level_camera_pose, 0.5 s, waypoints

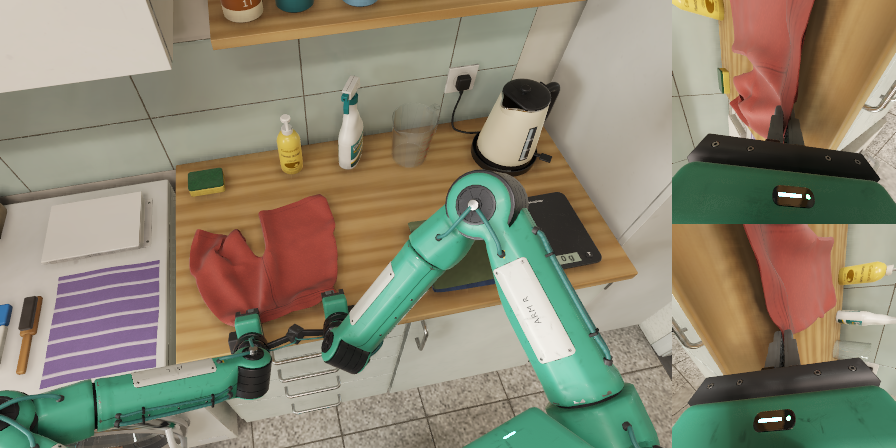R -30 956 448, -16 59 79, -12 -80 58, 3. L -203 958 406, -17 61 78, 13 80 -59, 4. Base. Camera 1871, -1 83 56, 100 2 0
R493739362484559579488420558003 L449740351483561578513580441004 B500500500

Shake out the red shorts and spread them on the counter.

R493741359484560578488420559000 L450742348484562577513578439000
